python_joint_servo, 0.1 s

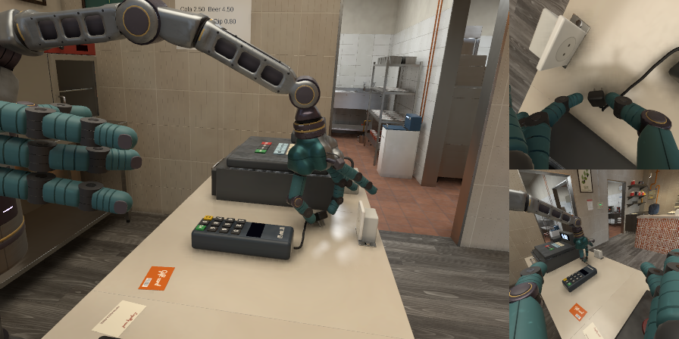R joints 44 30 5 125 84 67 -71, 654 -253 349, 67 74 -11, 73 -67 -10, 202, tips 0 -119 232, 37 154 215, 0 116 235, -37 154 215. L joints -4 78 -29 41 3 51 34, 993 279 46, 20 10 -97, -77 -59 -23, 48, tips 0 40 232, 37 -164 206, 0 -37 234, -37 -155 214. Torso joints 243. Camera 966 -691 448, -17 94 -29, 98 19 3
right.servo_j([0.769, 0.517, 0.082, 2.173, 1.473, 1.173, -1.235])
right.gripper.move(0.202)
right.move_thumb(0.000, -0.119, 0.232)
right.move_index(0.037, 0.154, 0.215)
right.move_middle(0.000, 0.116, 0.235)
right.move_ring(-0.037, 0.154, 0.215)
left.servo_j([-0.077, 1.355, -0.508, 0.708, 0.059, 0.882, 0.594])
left.gripper.move(0.048)
left.move_thumb(0.000, 0.040, 0.232)
left.move_index(0.037, -0.164, 0.206)
left.move_middle(0.000, -0.037, 0.234)
left.move_ring(-0.037, -0.155, 0.214)
torso.move(0.243)

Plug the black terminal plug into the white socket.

right.move_index(0.037, 0.159, 0.211)
right.move_ring(-0.037, 0.159, 0.211)
left.servo_j([-0.080, 1.347, -0.508, 0.722, 0.058, 0.876, 0.591])
left.gripper.move(0.041)
left.move_thumb(0.000, 0.036, 0.231)
left.move_index(0.037, -0.161, 0.209)
left.move_middle(0.000, -0.031, 0.233)
left.move_ring(-0.037, -0.163, 0.208)
